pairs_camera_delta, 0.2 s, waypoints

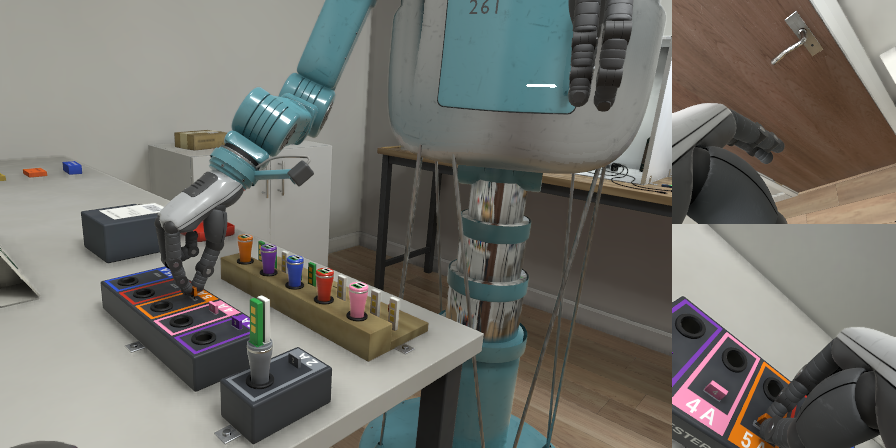R -178 72 625, -8 96 26, -79 10 -61, 0, tips 15 40 124, 17 54 125, 7 45 63. L 207 -112 422, -4 96 28, 39 -24 89, 96, tips 15 12 123, 21 -106 124, 4 -106 125. Base. Camera 313, 4 -96 -28

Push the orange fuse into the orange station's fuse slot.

R: position x=+1 y=+4 z=+2 rotation rx=+0.1 ry=-0.1 rz=-0.1 thumb thumb_x=+2 thumb_y=+10 thumb_z=-3 index index_x=+1 index_y=-10 index_z=-4 middle middle_x=+0 middle_y=+0 middle_z=+0 | L: position x=+0 y=+0 z=+0 | base forward=+0 left=+0 turn_left=+0.0
